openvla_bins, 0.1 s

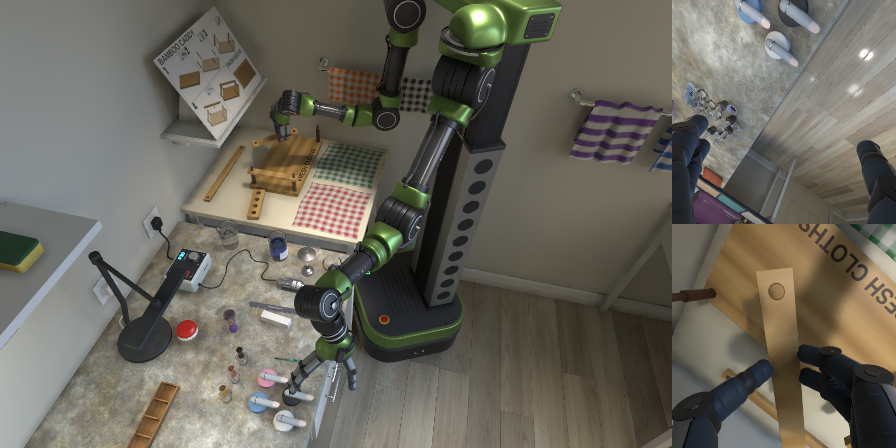R -227 -363 1812, -15 55 82, 49 76 -42, 21, tips 0 -18 145, 12 19 146, -12 20 146. L -30 376 1045, -25 90 36, 93 12 35, 126, tips 0 75 145, 12 -74 147, -12 -74 147. Base. Camera 1219, 0 -68 -73

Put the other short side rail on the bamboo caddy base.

133 124 132 127 137 136 12 128 128 128 128 128 128 128 128 128 128 128 128 128 128 128 255 128 128 128 128 128 128 128 128 128 128 128 128
